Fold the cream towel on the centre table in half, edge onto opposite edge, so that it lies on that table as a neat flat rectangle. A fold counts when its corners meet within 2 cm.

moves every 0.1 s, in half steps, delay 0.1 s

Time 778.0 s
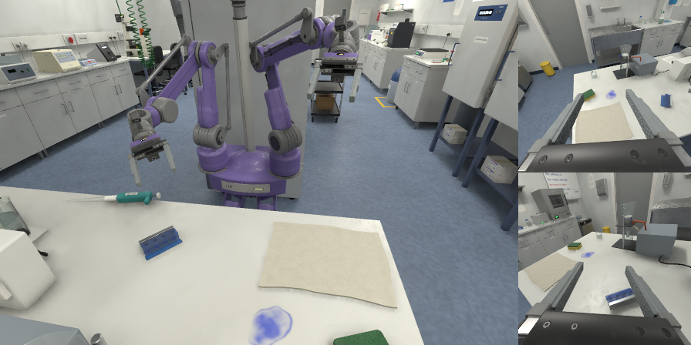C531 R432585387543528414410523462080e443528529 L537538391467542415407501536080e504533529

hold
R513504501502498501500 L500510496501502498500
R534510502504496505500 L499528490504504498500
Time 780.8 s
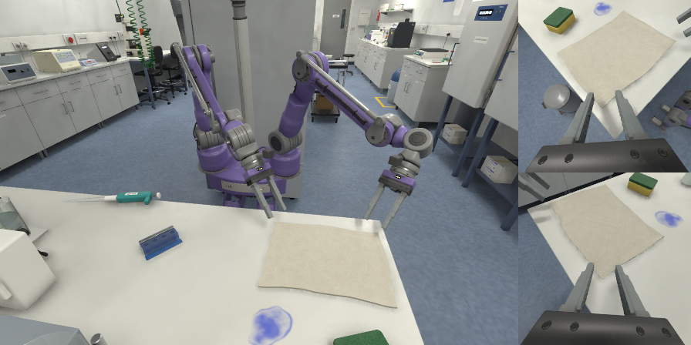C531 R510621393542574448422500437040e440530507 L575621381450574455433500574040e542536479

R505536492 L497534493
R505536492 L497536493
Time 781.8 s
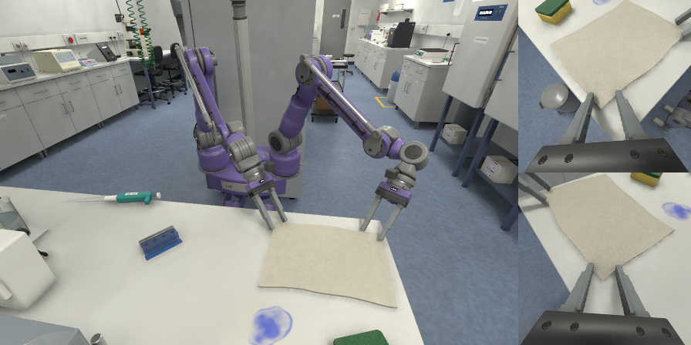C531 R511630391542574448422500437040e443532501 L575630380450574455433500574040e544538476

R500502500 L500502500
R500504500 L500504500
L500504500
L500504500
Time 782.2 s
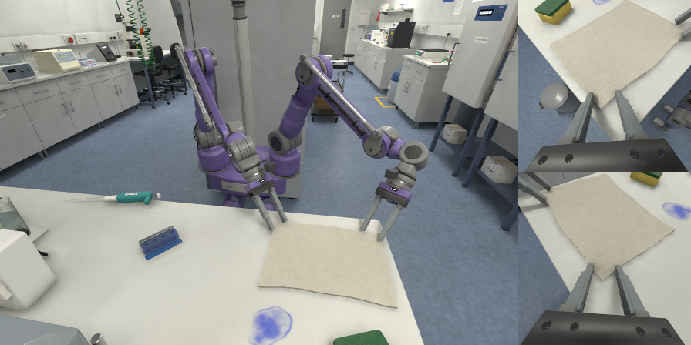C531 R511631391542574448422500437040e443532501 L575631380450574455433500574040e544538476

R500504500502500501500
L500506500
R500504500500500500491 L500506500500502500490
R501504498 L499504497
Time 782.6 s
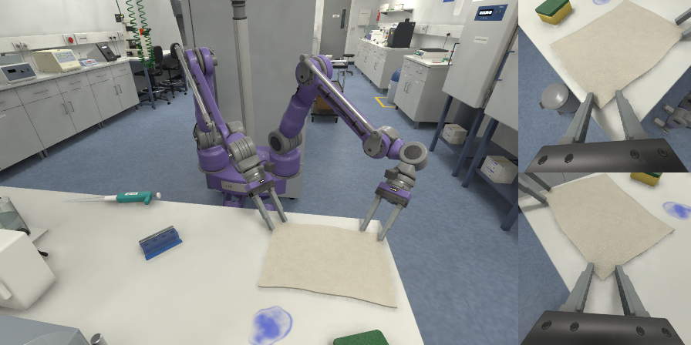C531 R511631391542574448422500437040e443532500 L575631380450574455433500574040e544538476

R501504494502500501490 L496504495503500499490
R503504492501500503490 L494506494503500499490
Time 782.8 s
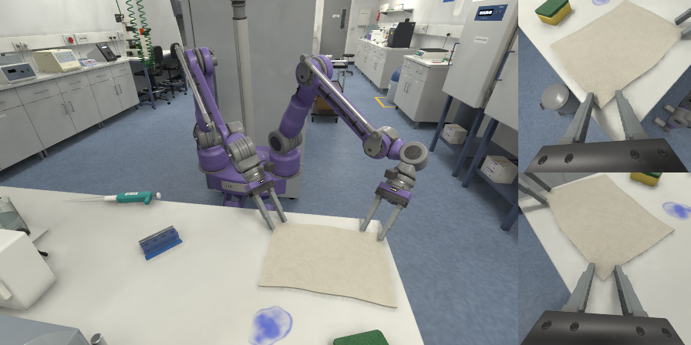C531 R511631391543574448422501437031e443532500 L575631380450574455434501575035e545538476

R501504491499500502490 L494506494502500501490
R501504491500500500490 L495504492502500501490
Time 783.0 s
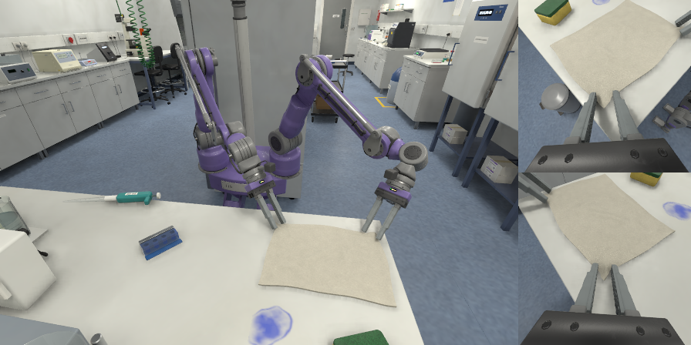C531 R512631391542574448422501437021e444533500 L574631380450574455434501575030e544538475

R502506489502500501490 L494506491500500500490
R502506489501500503494 L493506493500500500490
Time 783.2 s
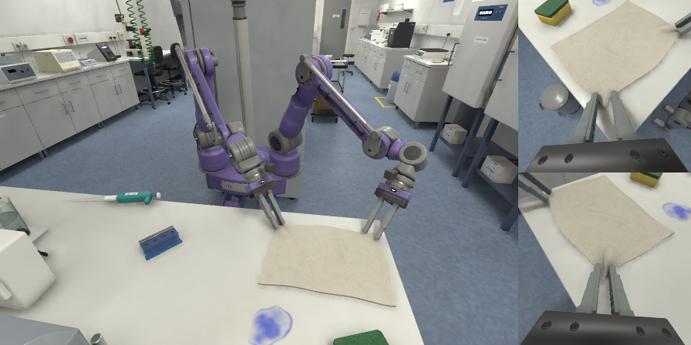C531 R512631390543574448422501437012e444533499 L574631379450574455433500575020e544539475

R504504490499500502495 L493506493502500501490
R503504492 L495506492503500499495
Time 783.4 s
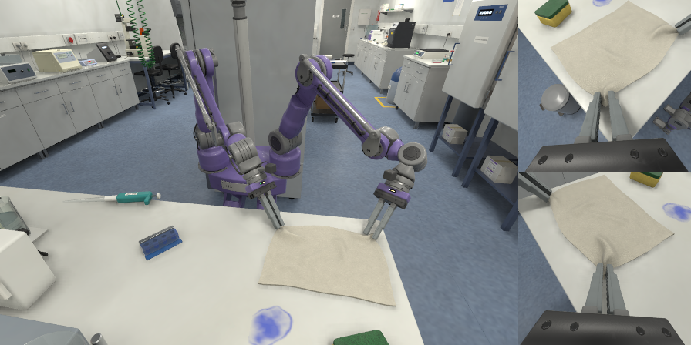C531 R512631389542574448422501437005e444533499 L573631379450574455433501575011e544539475

R501506494 L498506496501500498495
hold
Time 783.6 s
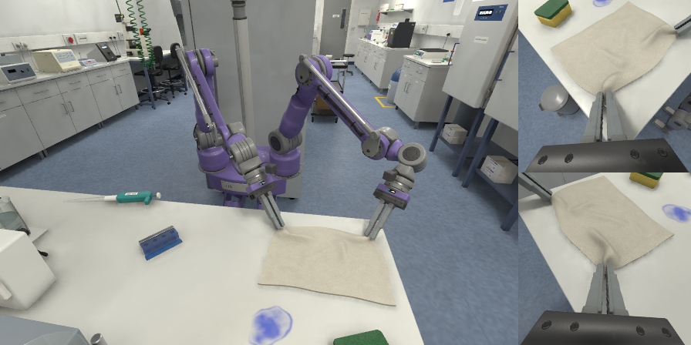C531 R512631389543574448422500437005e444533498 L572631378450574455433500574005e544539475

R500506496502500501490
hold
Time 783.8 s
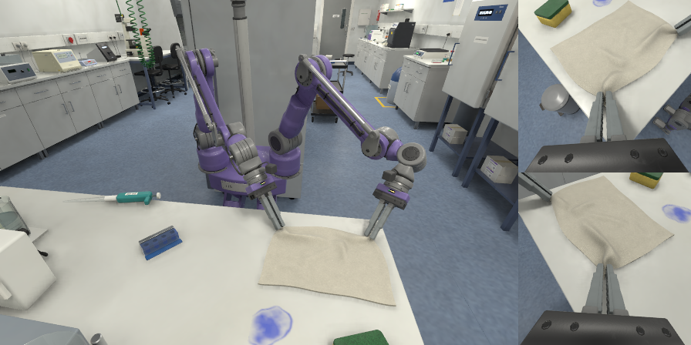C531 R512631389543574448422500437005e444533498 L572631378451574455433501574005e544538475

L499506497502500501490
hold
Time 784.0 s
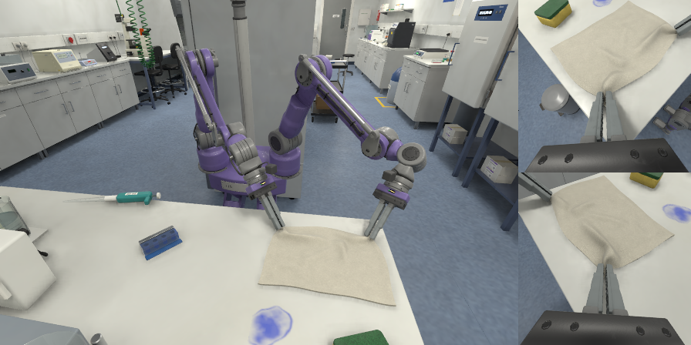C531 R512631389543574448422501437004e445533498 L572631378450574455433501574005e544538475

hold
R500502496 L499502497
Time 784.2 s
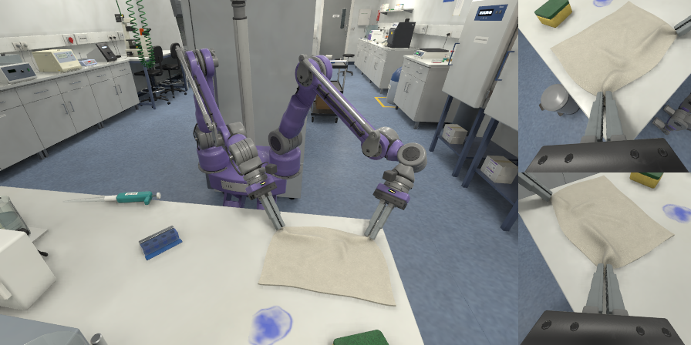C531 R512631389543574448422501437004e445533498 L572631378450574455433500574004e544539475

R498486492 L498486492501502498500
R496468483502502501500 L495468485
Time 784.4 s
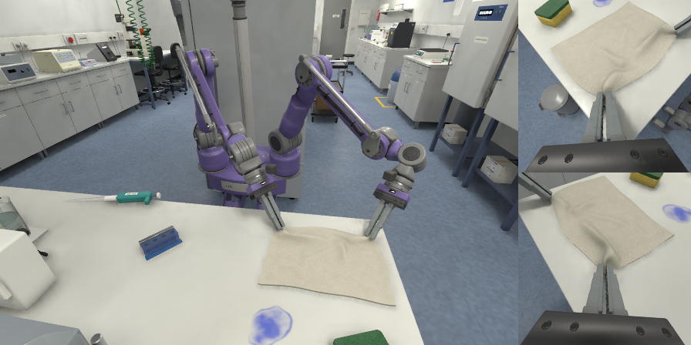C531 R512630388542574448422500437004e445533498 L572630378450574455433500574004e544539475

R494448472502502501500 L493448474501500498500
R490440459502500504500 L491440461504500498500
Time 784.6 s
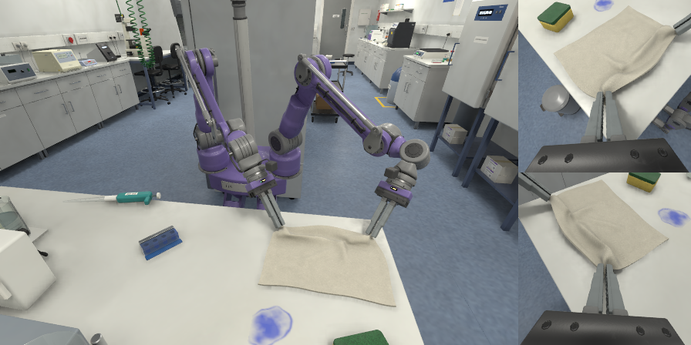C531 R512626386542575449422501438004e444533499 L572626376450575456434500575004e543538476

R487448442502500504500 L491450447504500498500
R485464429503500502500 L489464434502500497500
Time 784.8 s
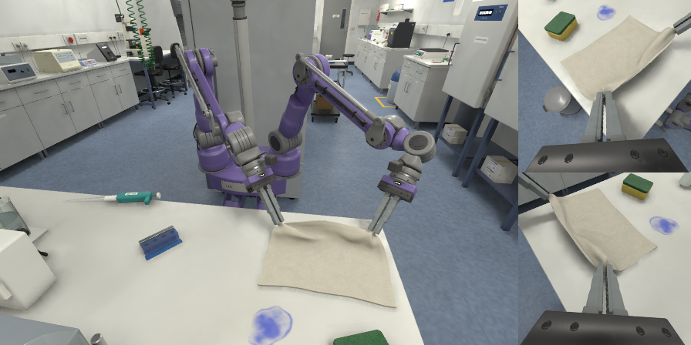C531 R510619381540576450422500437004e444533499 L571619371451576457434500575004e542538476

R484486424503502502500 L486484428502500497500
R484502424 L485504429502500497500
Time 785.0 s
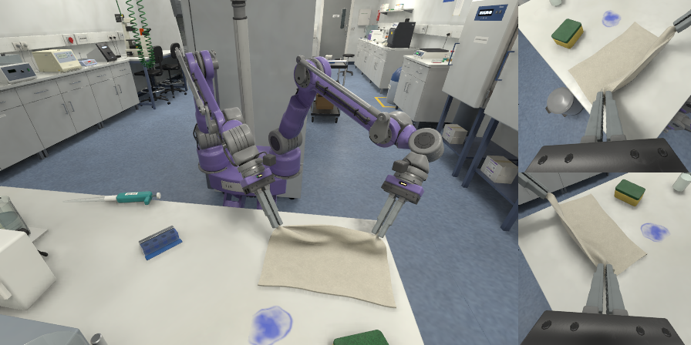C531 R509616373540577451422501438004e445534495 L569616363452577458434500575004e542539473

R484516431501500503500 L488518436501500498500
R487524445 L491524447501500498500
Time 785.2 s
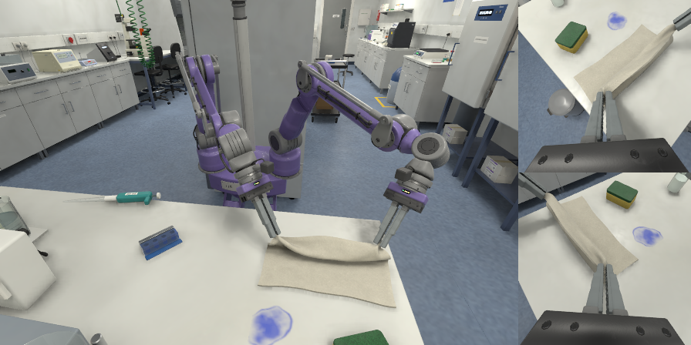C531 R507617364539578451422500438004e446537489 L567617356453578459434500575004e544542468

R489526460502502501500 L491526461
R493522474 L494520475
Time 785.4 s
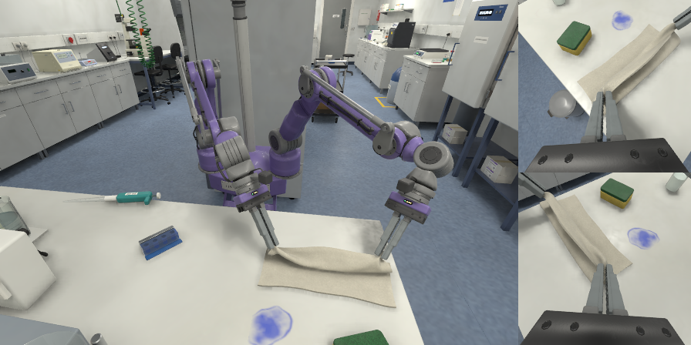C531 R505620358538579452422500438004e448540484 L566620350453579460434500575004e545546464

R497512486 L497510489
L499504497
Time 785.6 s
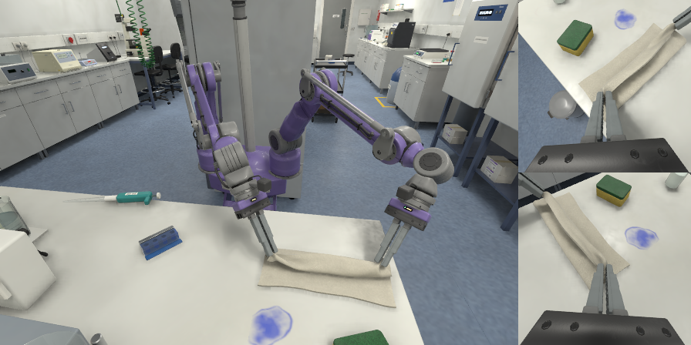C531 R505622356538579452421500438004e448542481 L566622348453579460434500575004e546547462

hold
hold
R496500488
